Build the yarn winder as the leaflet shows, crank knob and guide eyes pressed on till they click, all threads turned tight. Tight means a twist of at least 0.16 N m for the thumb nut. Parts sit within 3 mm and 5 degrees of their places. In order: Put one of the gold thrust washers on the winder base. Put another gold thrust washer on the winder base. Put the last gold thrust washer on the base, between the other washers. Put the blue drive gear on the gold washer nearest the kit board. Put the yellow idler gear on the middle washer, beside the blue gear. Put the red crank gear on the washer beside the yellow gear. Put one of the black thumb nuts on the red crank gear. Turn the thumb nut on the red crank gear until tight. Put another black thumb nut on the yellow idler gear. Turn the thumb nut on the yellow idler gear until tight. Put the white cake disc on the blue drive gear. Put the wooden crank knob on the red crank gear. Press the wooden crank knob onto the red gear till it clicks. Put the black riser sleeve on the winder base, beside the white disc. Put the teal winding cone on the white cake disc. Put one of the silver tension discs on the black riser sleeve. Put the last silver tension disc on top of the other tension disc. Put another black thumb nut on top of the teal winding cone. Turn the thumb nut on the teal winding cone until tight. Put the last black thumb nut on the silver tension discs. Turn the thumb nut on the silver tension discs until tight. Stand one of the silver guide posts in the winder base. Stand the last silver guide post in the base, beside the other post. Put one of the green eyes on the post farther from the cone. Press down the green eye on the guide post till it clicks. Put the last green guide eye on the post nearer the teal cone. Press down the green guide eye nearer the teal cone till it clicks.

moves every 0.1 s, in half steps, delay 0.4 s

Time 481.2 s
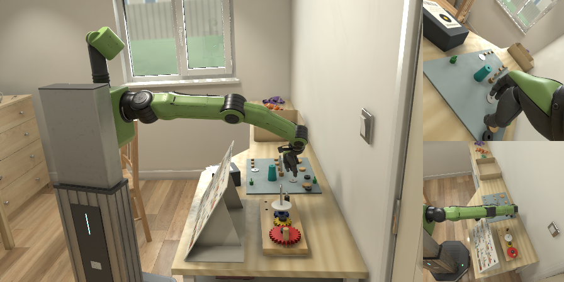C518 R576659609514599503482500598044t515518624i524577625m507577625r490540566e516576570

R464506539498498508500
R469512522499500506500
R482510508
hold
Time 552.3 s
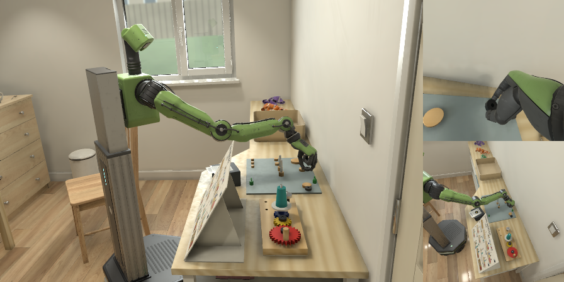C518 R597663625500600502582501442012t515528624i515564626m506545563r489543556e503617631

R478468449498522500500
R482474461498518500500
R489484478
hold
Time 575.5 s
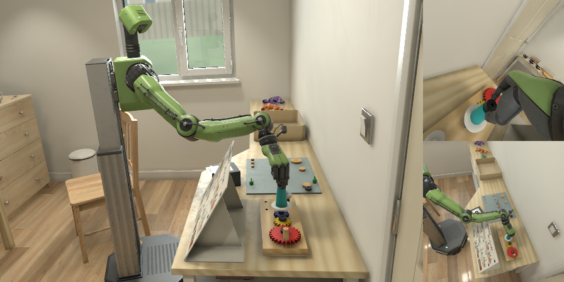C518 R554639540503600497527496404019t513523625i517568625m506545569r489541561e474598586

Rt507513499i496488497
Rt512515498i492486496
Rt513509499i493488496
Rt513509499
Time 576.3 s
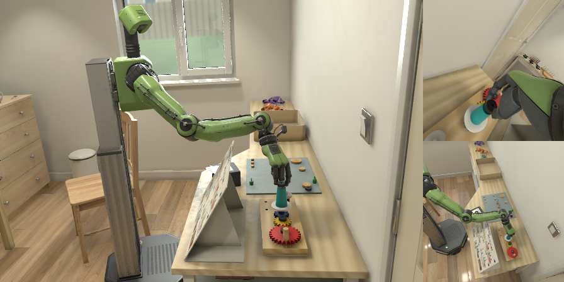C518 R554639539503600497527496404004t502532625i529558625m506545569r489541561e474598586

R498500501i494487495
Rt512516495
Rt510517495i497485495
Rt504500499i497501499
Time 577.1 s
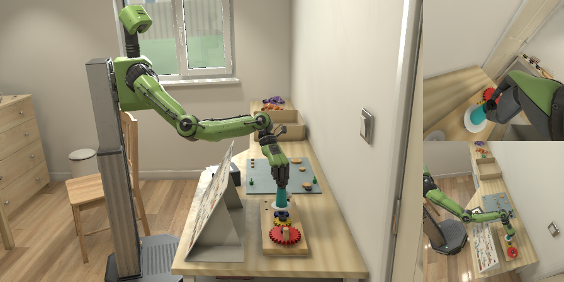C518 R554639539503600497527496404013t514526625i516564626m506545569r489541561e474598586

Rt486505500i514496500
Rt486508500i513493500
Rt493509500i506492500
Rt503511500i498489499
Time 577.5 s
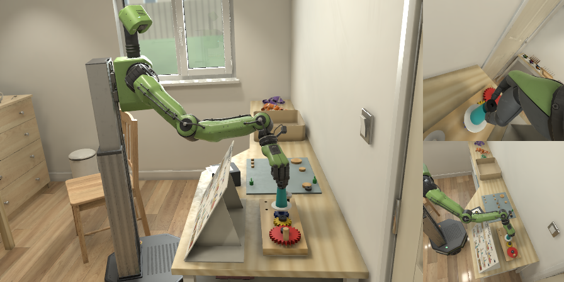C518 R554639539503600497527496404019t513523624i517568625m506545569r489541561e474598586

Rt510514499i492485496
Rt512514498i492485495
Rt513509499i493488496
hold
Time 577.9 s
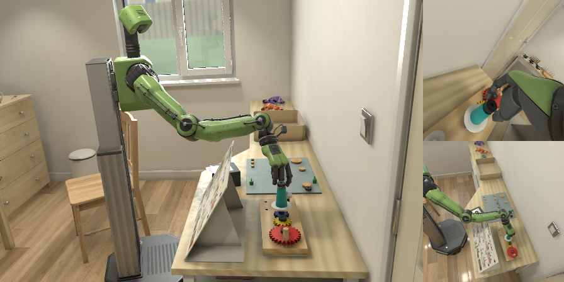C518 R554639539503600497527496404007t499531624i531560625m506545569r489541561e474598586

Rt513510498i493488495
Rt513511497
Rt514512496i493487494
Rt514514496i494487494
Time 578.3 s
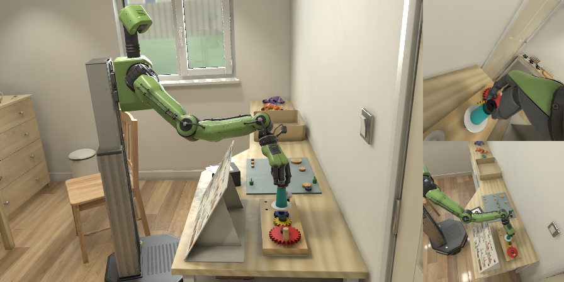C518 R554639539503600497527496404005t502532625i528559626m506545569r489541561e474598586

Rt514515495i495486494
Ri497485494
Ri498485495
Rt503498500i498502500
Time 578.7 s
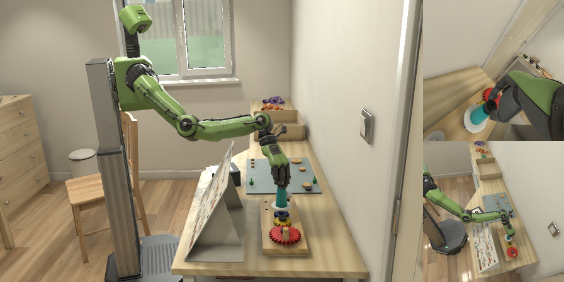C518 R554639539503600497527496404010t506528625i522562626m506545569r489541561e474598586

Rt501496500i499505500
Rt499496500i501504500
Rt494499500i507501500
Rt488503500i512497500
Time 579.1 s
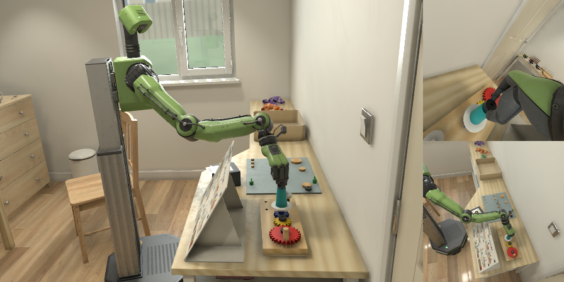C518 R553639539503600497527496404013t514527625i515564625m506545569r489541561e474598586

Rt485507500i514493500
Rt490508500i509492500
Rt499510499i501491498
Rt508513499i494487497
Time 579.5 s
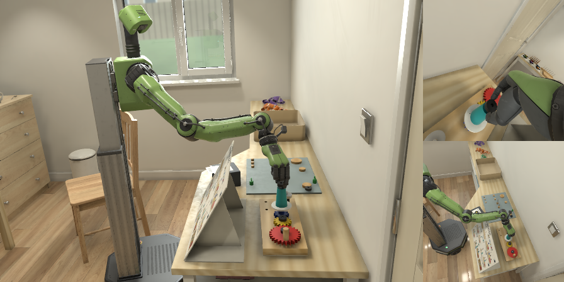C518 R554639540503600497527496404018t508524625i522567626m506545569r489541561e474598586

Rt512515498i492485495
Rt513509499i493488496
Rt514509499
Rt513509498i493488495
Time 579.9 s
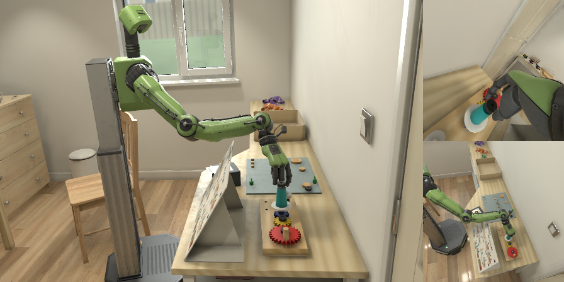C518 R554639539503600497527496404004t500533624i530559625m506545569r489541561e474598586

Rt512511497
Rt512512496i493487494
Rt512514496i494487494
Rt512515495i494486494
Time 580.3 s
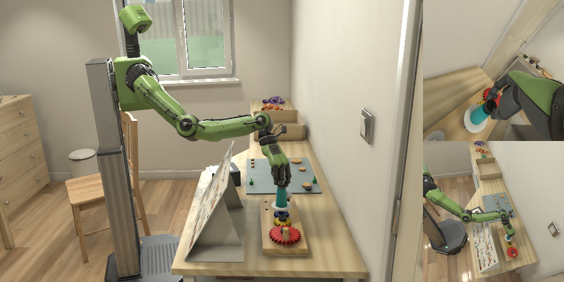C518 R554639539503600497527496404007t505531625i527560626m506545569r489541561e474598586

hold
Rt509517495i498485495
Rt502499500i498501500
Rt501496500i499504500
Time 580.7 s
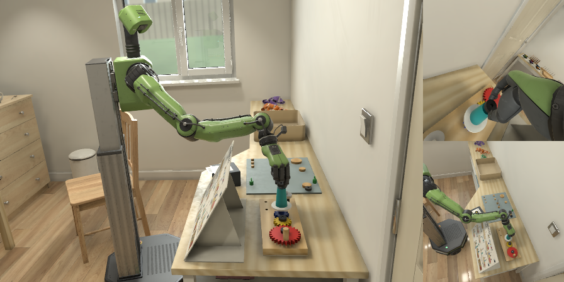C518 R554639539503600497527496404011t510528625i521563626m506545569r489541561e474598586

Rt499496500i500505500
Rt495498500i504503500
Rt489501500i510499500
Rt485506500i514494500
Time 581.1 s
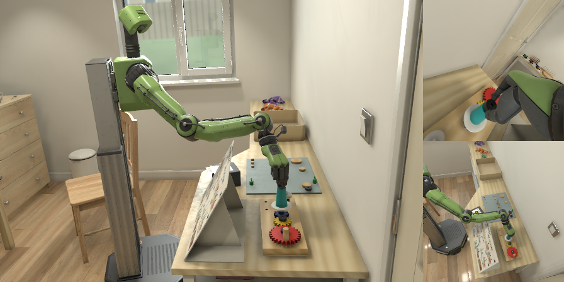C518 R554639539503600497527496404014t515526625i515565626m506545569r489541561e474598586

Rt487508499i512492499
Rt495509499i505492499
Rt505512499i497489498
Rt511514499i492486496
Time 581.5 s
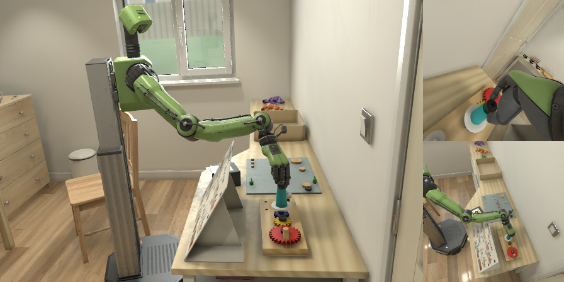C518 R554639540503600497527496404018t507524625i523567626m506545569r489541561e474598586

Rt513509499
Rt513508499
Ri494489496
Rt512510498i493489495
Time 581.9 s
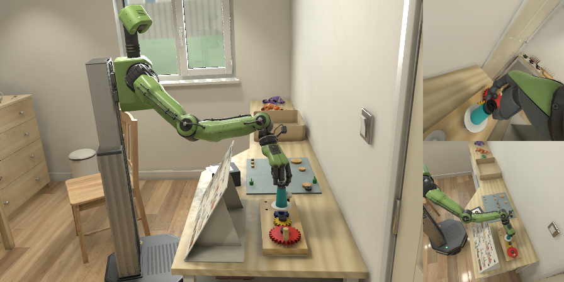C518 R554639539503600497527496404003t501534624i530558625m506545569r489541561e474598586

Rt513511497i493488495
Rt513512496i493488494
Rt513514495
Rt512515495i496486494
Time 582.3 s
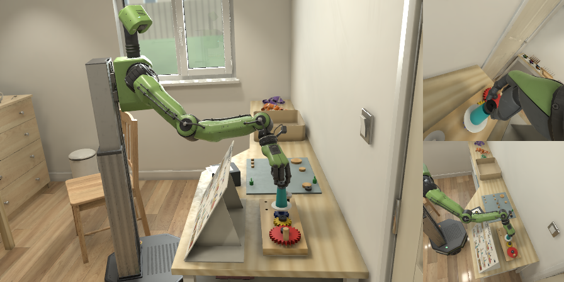C518 R554639539503600497527496404006t504531625i527559626m506545569r489541561e474598586

Ri498485495
Rt503500500i496501500
Rt502498500i498503500
Rt501496500i499505500
